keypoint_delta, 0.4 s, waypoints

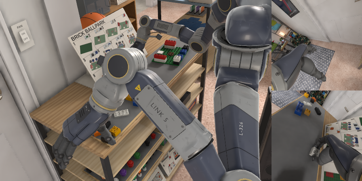R -54 728 1163, 0 100 1, -70 1 -71, 26, tips 15 24 124, 24 66 125, 7 66 125, -10 40 63, -21 40 57. L -154 459 395, 0 100 0, 95 0 31, 96, tips 15 12 123, 21 -106 124, 4 -106 125, -13 -107 122, -28 -104 102. Base. Camera 755, -5 60 80, 100 9 0

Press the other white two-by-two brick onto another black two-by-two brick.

R510470510492500487508500513t502524493i499489497m499487495r500501495l500501497 L499500500 B500500500
